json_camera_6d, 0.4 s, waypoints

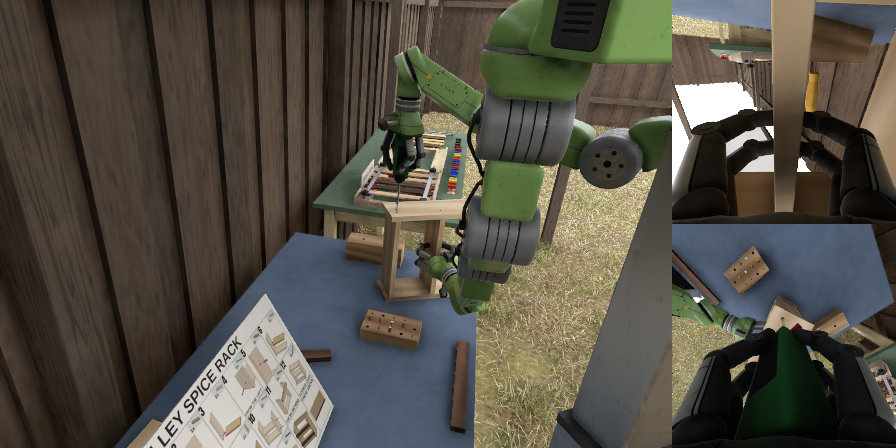R 171 -151 1195, -4 89 46, -62 -38 68, 17, tips 20 -16 145, 18 18 145, -18 18 145, -18 -18 145. L 283 74 1363, -19 -44 88, -98 6 -18, 9, tips 19 12 130, 18 -13 130, -18 -13 130, -18 13 130. Base. Camera 790, 3 -90 -43
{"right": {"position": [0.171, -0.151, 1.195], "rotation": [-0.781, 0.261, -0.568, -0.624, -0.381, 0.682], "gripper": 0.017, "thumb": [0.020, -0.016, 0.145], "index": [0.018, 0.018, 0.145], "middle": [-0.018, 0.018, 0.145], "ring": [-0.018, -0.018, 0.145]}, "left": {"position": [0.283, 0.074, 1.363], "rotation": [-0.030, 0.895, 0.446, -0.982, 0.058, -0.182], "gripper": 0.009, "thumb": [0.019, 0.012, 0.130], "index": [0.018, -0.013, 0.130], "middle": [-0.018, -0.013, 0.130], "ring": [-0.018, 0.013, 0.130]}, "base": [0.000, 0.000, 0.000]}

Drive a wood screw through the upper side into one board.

{"right": {"position": [0.173, -0.131, 1.204], "rotation": [-0.789, 0.260, -0.557, -0.614, -0.366, 0.699], "gripper": 0.003, "thumb": [0.019, 0.013, 0.129], "index": [0.018, -0.023, 0.120], "middle": [-0.018, -0.024, 0.120], "ring": [-0.018, 0.023, 0.120]}, "left": {"position": [0.282, 0.072, 1.365], "rotation": [-0.027, 0.899, 0.438, -0.981, 0.059, -0.182], "gripper": 0.000, "thumb": [0.018, -0.008, 0.114], "index": [0.019, 0.019, 0.093], "middle": [-0.017, 0.020, 0.103], "ring": [-0.017, -0.019, 0.108]}, "base": [0.000, 0.000, 0.000]}
